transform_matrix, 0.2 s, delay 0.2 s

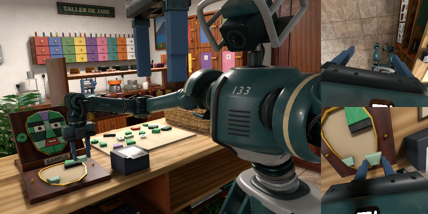R 493 -386 93, -1 0 -100, -99 -14 1, 39. L 409 253 422, 0 0 -100, 0 -100 0, 110. Base. Camera 528 572 438, -35 -92 -19, -93 36 -5
right matrix: 0.145 -0.989 -0.008 0.493 -0.989 -0.145 -0.001 -0.386 0.000 0.008 -1.000 0.093; gripper: 0.039
left matrix: 1.000 0.002 0.000 0.409 0.002 -1.000 0.000 0.253 0.000 0.000 -1.000 0.422; gripper: 0.110
base: 0.000 0.000 0.000

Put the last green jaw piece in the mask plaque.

right matrix: 0.219 -0.976 -0.001 0.504 -0.976 -0.219 0.000 -0.378 0.000 0.001 -1.000 0.061; gripper: 0.000
left matrix: 1.000 0.001 0.000 0.409 0.001 -1.000 0.000 0.252 0.000 0.000 -1.000 0.423
